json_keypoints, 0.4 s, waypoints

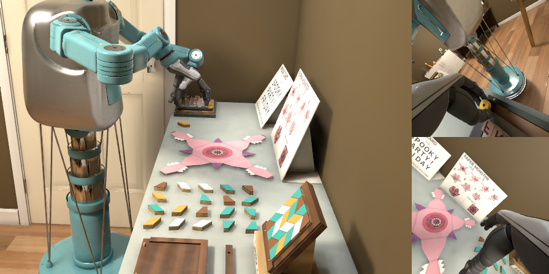R 419 -182 257, 0 0 -100, 100 0 0, 96, tips 15 -12 123, 21 106 124, 4 106 125. L 340 391 54, 0 -1 -100, 46 89 0, 20, tips 16 -28 125, 24 -64 125, 6 -62 126. Base. Camera 534 -1653 733, -3 92 -38, 100 5 3
{"right": {"points": [419.4, -181.7, 377.2, 361.4, -181.8, 257.2, 477.4, -181.8, 257.2], "thumb": [15.0, -12.0, 123.1], "index": [21.2, 105.7, 124.2], "middle": [4.1, 106.3, 125.3]}, "left": {"points": [339.3, 392.2, 174.2, 349.0, 409.1, 54.2, 330.4, 373.8, 54.3], "thumb": [16.4, -28.1, 124.8], "index": [24.0, -63.9, 125.4], "middle": [6.0, -62.3, 126.2]}, "base": [0.0, 0.0, 0.000]}

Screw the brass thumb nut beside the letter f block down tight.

{"right": {"points": [419.5, -181.7, 377.4, 361.5, -181.7, 257.4, 477.5, -181.7, 257.3], "index": [21.2, 105.6, 124.3]}, "left": {"points": [338.7, 391.6, 173.3, 336.5, 416.0, 53.3, 340.8, 367.9, 53.2], "thumb": [15.6, -23.3, 124.8], "index": [24.1, -68.2, 125.5], "middle": [6.0, -67.7, 126.1]}, "base": [0.0, 0.1, 0.000]}
